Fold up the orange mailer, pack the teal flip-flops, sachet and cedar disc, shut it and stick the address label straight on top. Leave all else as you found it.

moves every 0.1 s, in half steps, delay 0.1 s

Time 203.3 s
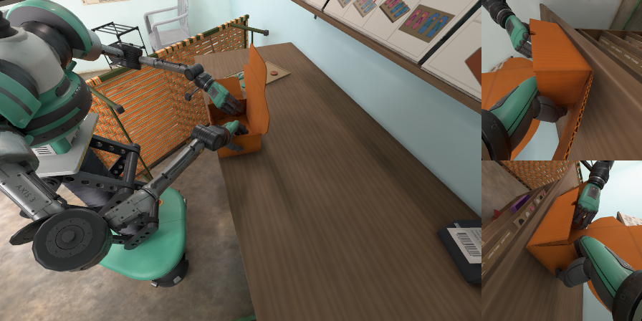C548 R495633386555582513487493599006t514534622i521553624m504556624r487556622l472558610e426588288 L490633442573566516477502597000t512463624i521451618m506449615r488419622l473418610e377596494

R504510498t502510498r501497499
R504516498t502507499i500496499l501500500
R504522498t502504499i500497499m500499500
R507526498t502503499i500498499r500498499
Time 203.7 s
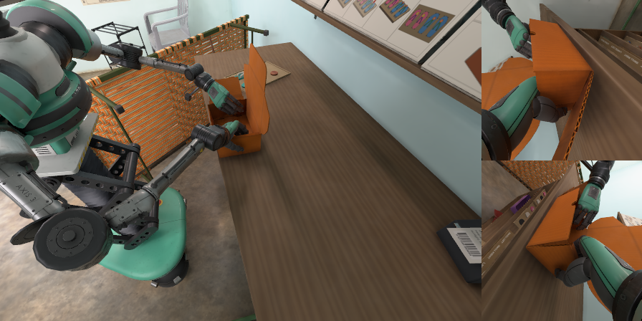C548 R495634386555582513487493599006t514533623i521552625m504555624r488555622l473557609e427588288 L490633442573566516477502597000t512463624i521451618m506449615r488419622l473418610e377596494

R507526498499498501500t502502500r500499499
R504524498t502502500m499500500l499500500
R504522498t501502500i500498500
R503520497r500501500
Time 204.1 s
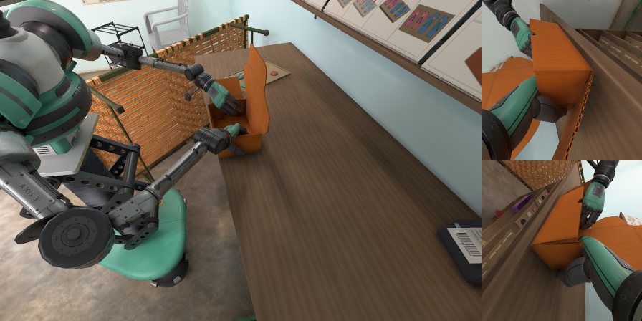C548 R496637386555583514486493599007t515531624i521552624m504554624r488555621l473557609e427589289 L490633442573566516477502597000t512463624i521451618m506449615r488419622l473418610e377596494

R503518497m501500500
Rt501504499m501499500
hold
Rt501503500
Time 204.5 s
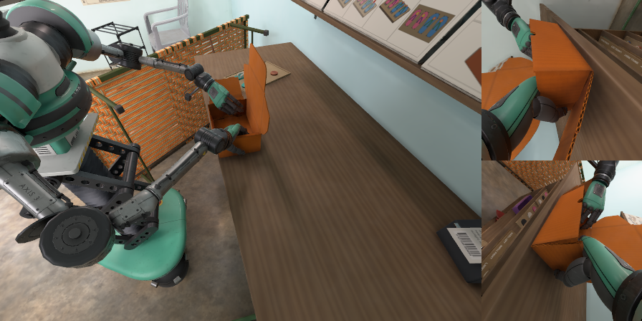C548 R496637386554583513486493599007t514531624i521552625m504554625r488556621l472557609e427589289 L490633441573566516477502597000t512463624i521451618m506449615r488419622l473418610e377596494

R504518496t500501500i500499500
R504520493t500499500i500501500m500501500
R505524491t500498500i500502500m500502500r500502500l500502500
R505526491t500498500i500502500m500503500r500503500l500503500
Rt500497500i500503500m500503500r500503500l500503500
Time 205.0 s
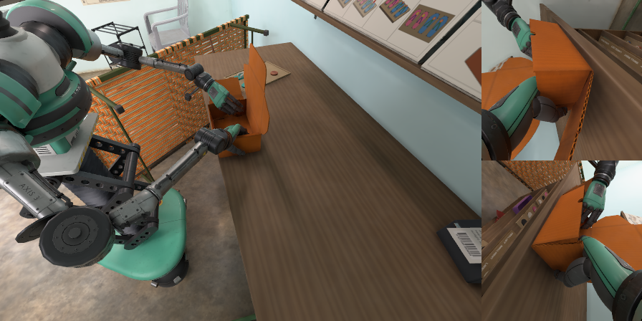C548 R496638386554583513486493599010t514530624i521554625m504556625r488557621l472558609e427589289 L490633442573566516477502597000t512463624i521451618m506449615r488419622l473418610e377596494

Rm500503500r500503500l500503500
Rt501500500i500505500m500505500r500504500l500504500
Rt501502500i500507500m500505500r500504500l500505500
Ri500507500m500505500r500504500l500505500
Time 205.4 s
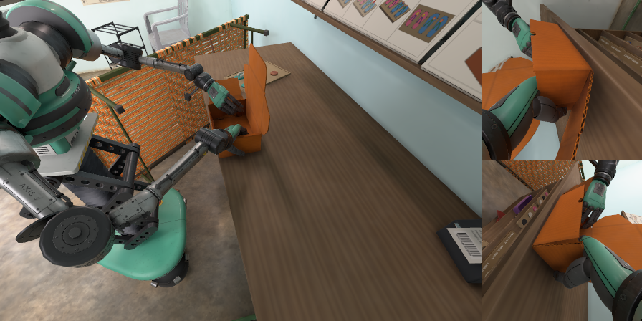C548 R496638386553584513487494599017t514528624i521558625m504560625r488561621l472563609e427589289 L490633442573566516477502597000t512463624i521451618m506449615r488419622l473418610e377596494

R504524490496498496500t500495500i500510500m500508500r500508500l500509500
R506524487488498495500t500491500i500511500m500510500r500510500l500510500
R506524484485498492500
R506522484485498492500
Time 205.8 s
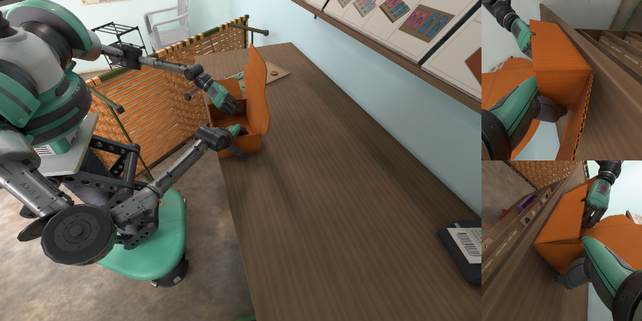C548 R496638385554584508486499599033t515523624i521570625m504571625r488571621l473574609e428589290 L490633442573566516477502597000t512463624i521451618m506449615r488419622l473418610e377596494

R506522484484498494500i500503501m500502501
R506524484487500494500
R508524485491500495500
hold
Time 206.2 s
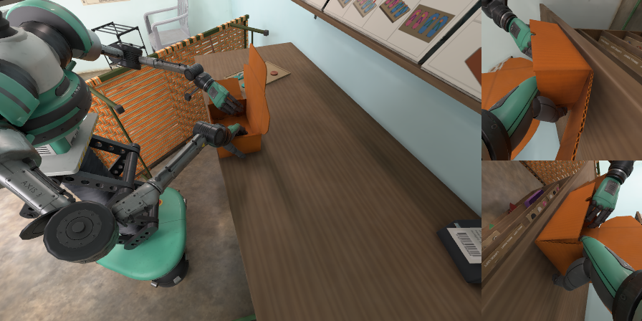C548 R496637384556583501486508599039t515520624i520575625m504574625r488573621l473575609e429588291 L490633442573566516477502597000t512463624i521451618m506449615r488419622l473418610e377596494

Ri501498500
hold
R505524488i501498500
R504518493497500500500
R503510497500500500500i501497500
R503500500i502497500
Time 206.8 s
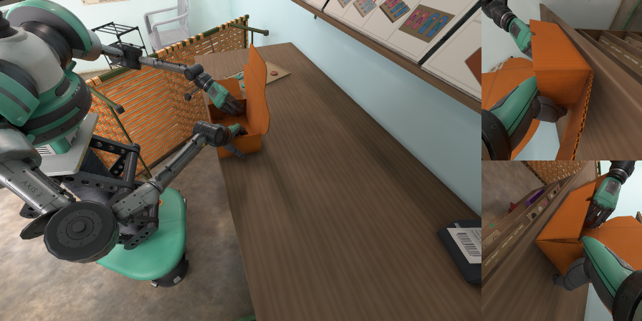C548 R496637384556583501486508599039t515520624i520575625m504574626r488573621l473575609e429588291 L490633441573566516477502597000t512463624i521452618m506449615r488419622l473418610e377596494

R500492500
R501490501 L501508501
Ri499501500
hold
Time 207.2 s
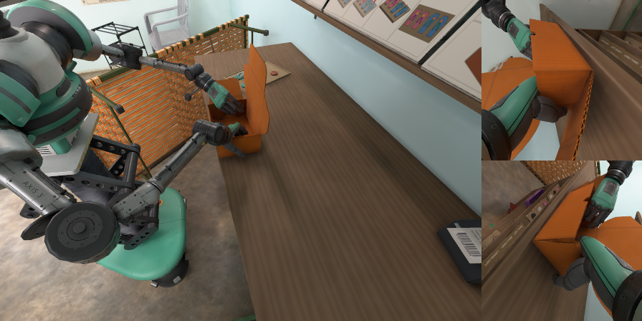C548 R496636384556583501486508599038t515520624i522572625m504574626r488573621l473575609e429587291 L490633441573566516477502597000t512463624i521452618m506449615r488419622l473418610e377596494

hold
R503474500502500518500
R505444497503500535500
R507430498504500541500
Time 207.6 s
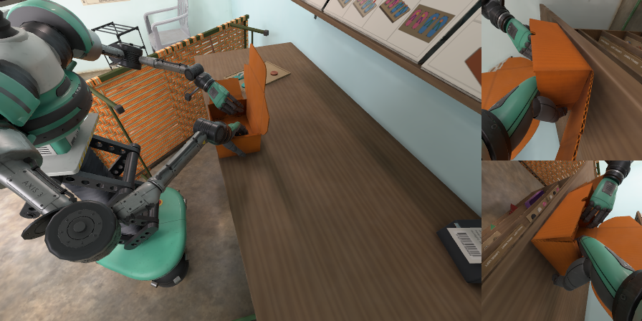C548 R496634384552585502485507599038t515520624i521573625m504574626r488573621l473575609e430586291 L490633441573566516477502597000t512463624i521452618m506449615r488419622l473418610e376596494

R504434498505500542500
R495442490505500542500
R486454479505500539500
R486470471503500532500
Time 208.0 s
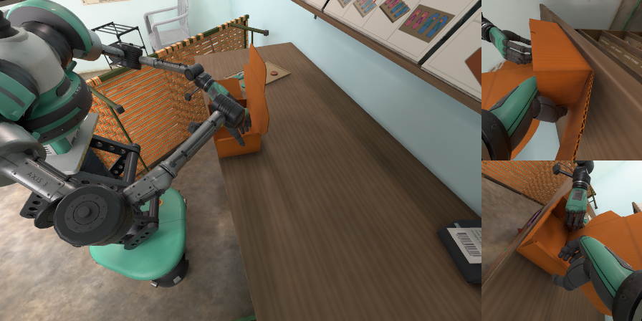C548 R495620383524597506485498599038t515520624i521573625m504574626r488573621l473575609e435581296 L490633441573566516477502597000t512463624i521452618m506449615r488419622l473418610e376596494

R490484472503500524500
R496502483501500514500
R500516494
R500514500
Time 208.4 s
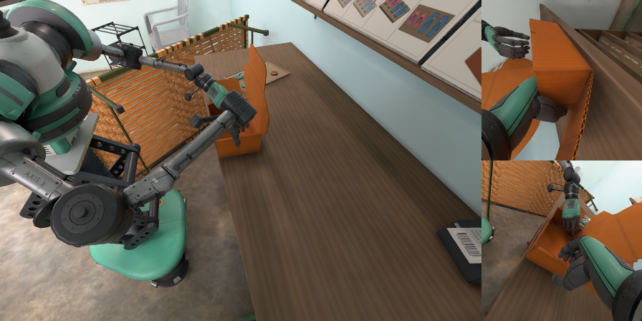C548 R492616378506600508485493599038t515520624i521573625m504574626r488573621l473575609e436580295 L490633441573566516477502597000t512463624i521452618m506449615r488419622l473418610e376596494

hold
hold
R501502496
R501504493
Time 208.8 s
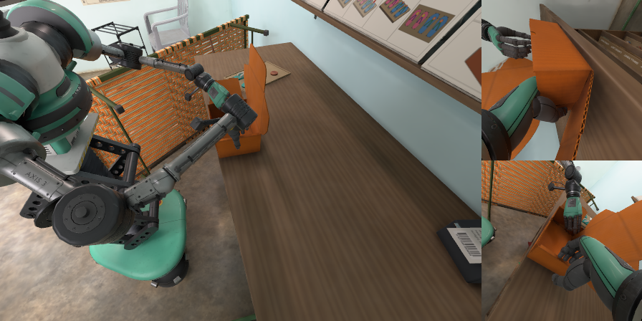C548 R492618378505600508485493599038t515520624i521573625m504574626r488573621l473575609e436581295 L490633441573566516477502597000t512463624i521452618m506449615r488419622l473418610e376596494

R503510494e498496493
R501518496
R503522497
R503528497i500497500
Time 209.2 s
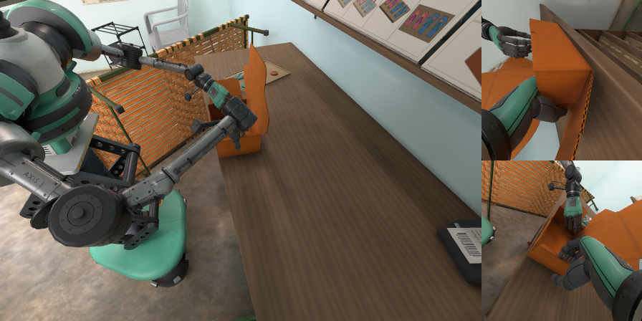C548 R492619377506599509485492599039t515520624i521575625m504574625r488573621l473575609e435580294 L490633441573566516477502597000t511463624i521452618m506449615r488419622l473418610e377596494

hold
R501528496
hold
Ri500497500
Lt500495499i500506496m499507496
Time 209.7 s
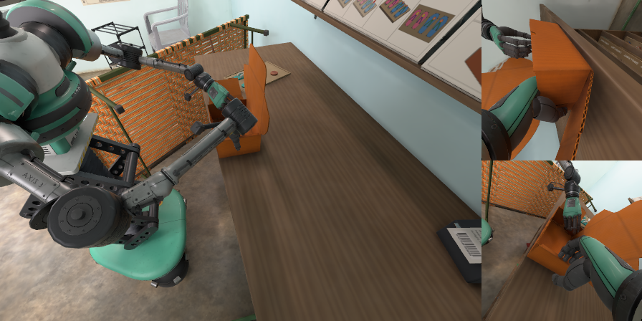C548 R492619377506599511485490598039t515520624i521574625m504573625r488573621l473575609e435581294 L490633441573566516477502597000t511463624i521452618m506449615r488419622l473418610e377596494

R501522499 L504504496501500501500t500498500i500502499m500502499
R501518499i500496501 L505500491t500500499i500499500m500499500
L506496487500500500500t501499499i500497501m500497501r500498500l500498500
Rm499502501 L506494484t501500499i500497501m500497501r500497500l500497500
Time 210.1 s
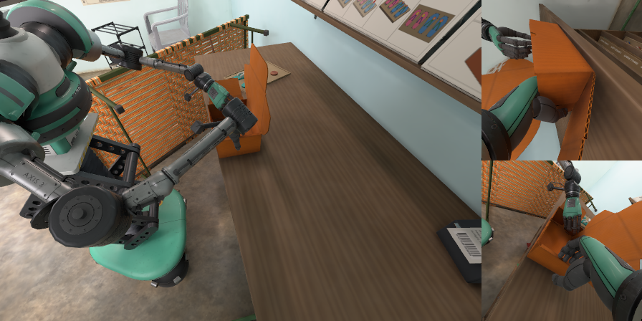C548 R492619378505599510485491598038t515520624i521573625m504572625r488573621l473575609e435581294 L490632440573566516477501597000t511466625i521451618m507449615r488419622l473418610e377596494

L505484488t500501500i500497501m500497501r500496500l500498500
L504470496t501505499i500493502m500494502r500496500l500496500
L502452504t502509500i500488505m500490506r500498500l500498500
Ri501498500m500502500 L498438509t503507500i500488505m499490507r500501500
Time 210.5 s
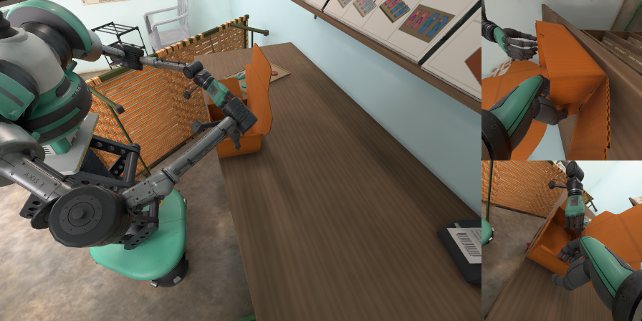C548 R492619378505599510485491598038t515520624i521573626m503573625r488573621l473575609e435580295 L490627438573566516477501597010t512469624i521445620m507444617r488415622l472412610e378596493

L496432513t502503500i500491503m498493505r500503500l500499499
L495434520503500497500i500496501m498496503r500504500l500500499
Ri500498500 L495442547519500488500i500498501m499497502r500505500l500504500
Rm501500501 L494450575534498477500t501500500m499498502r500505500l500506500
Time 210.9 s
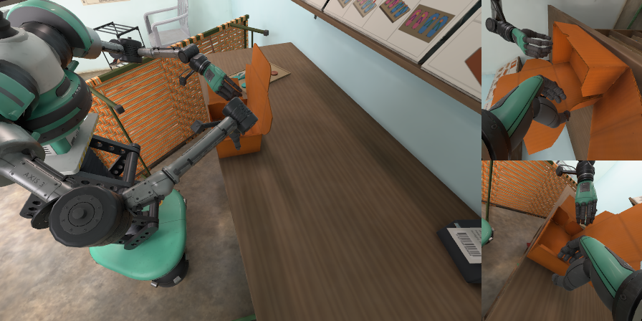C548 R492619378505599510485491599039t515520624i521573626m503574625r488573621l473575609e435580295 L489613442575564518477499597025t514474624i521434624m505434624r488418622l472413609e378591497

L495454589538498467500r500505500l500505500
L493460588533502463500r500504500l500505500
Rm501500500 L494470581517506469500r500504500l500504500
L492484571499508480500r500504500l500505500
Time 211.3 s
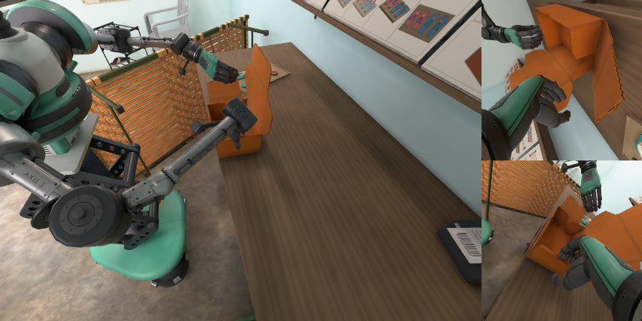C548 R492619378506599510485491599038t515520624i521573626m504574625r488573621l473575609e435580295 L487602461587538531475481595026t515474624i521433625m504433625r488424622l472420609e368582504

L494492567489508488500r500505500l500504500
L494500554483506495500r500505500l500504500
L495508539478504504500r500504500l500504500
Rm499500500 L494514527475504510500r500503500l500505500e486520495
